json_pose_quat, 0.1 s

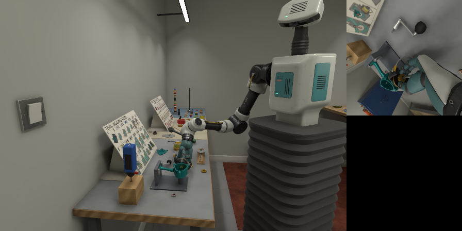R 473 -201 870, 41 91 -8, 21 -17 -96, 18, tips 14 29 124, 24 62 125, 6 64 125, -10 40 61, -21 40 56. Base. Camera 852 628 1300, -37 -91 -21, -92 38 -2
{"arm": {"position": [0.473, -0.201, 0.870], "rotation": [0.640, -0.731, 0.059, -0.228], "gripper": 0.018, "thumb": [0.014, 0.029, 0.124], "index": [0.024, 0.062, 0.125], "middle": [0.006, 0.064, 0.125], "ring": [-0.010, 0.040, 0.061], "little": [-0.021, 0.040, 0.056]}, "base": [0.000, 0.000, 0.000]}

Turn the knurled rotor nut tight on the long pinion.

{"arm": {"position": [0.473, -0.202, 0.869], "rotation": [0.703, -0.672, 0.229, -0.044], "gripper": 0.003, "thumb": [0.016, 0.046, 0.119], "index": [0.022, 0.055, 0.123], "middle": [0.006, 0.057, 0.123], "ring": [-0.010, 0.040, 0.058], "little": [-0.021, 0.040, 0.054]}}
